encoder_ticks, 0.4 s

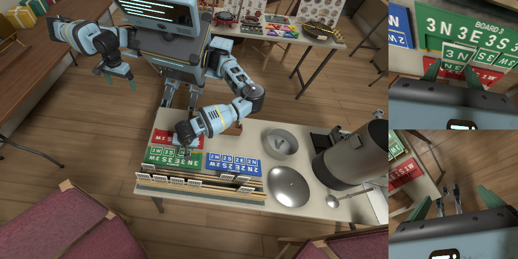R joints 150 38 -88 117 -63 97 -99, 409 -140 242, 0 0 -100, 0 -100 0, 110. L joints 134 41 -106 93 108 -86 61, 525 224 64, -20 -4 -98, 20 -98 0, 56. Torso joints 293. Base. Camera 923 343 833, -55 -12 -83, -30 95 6
3756,2486,1051,3381,1326,3149,918,110,3577,2510,836,3103,3274,1072,2737,56,293,0,0,2048

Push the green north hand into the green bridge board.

3755,2487,1050,3381,1326,3149,917,110,3531,2554,840,3093,3374,986,2686,48,293,0,0,2048
